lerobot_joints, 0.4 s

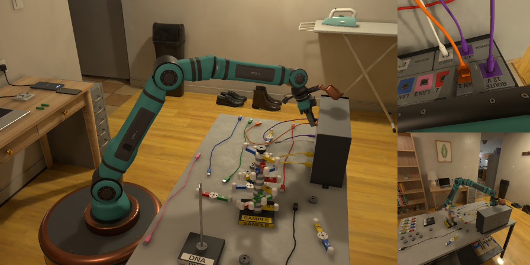R joints -28 27 75 -14 56 33, 915 402 121, 44 0 -90, -1 100 0, 24. Base. Camera 917 -1151 897, -29 82 -49, 95 32 -2
{"j1.pos": -28.0, "j2.pos": 26.5, "j3.pos": 74.9, "j4.pos": -14.3, "j5.pos": 55.9, "j6.pos": 33.4, "grip.pos": 22, "forward.pos": 0.0, "left.pos": 0.0, "turn_left.pos": 0.0}

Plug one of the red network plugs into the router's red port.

{"j1.pos": -28.7, "j2.pos": 25.2, "j3.pos": 74.6, "j4.pos": -11.5, "j5.pos": 56.4, "j6.pos": 26.5, "grip.pos": 22, "forward.pos": -0.2, "left.pos": 0.0, "turn_left.pos": 0.0}
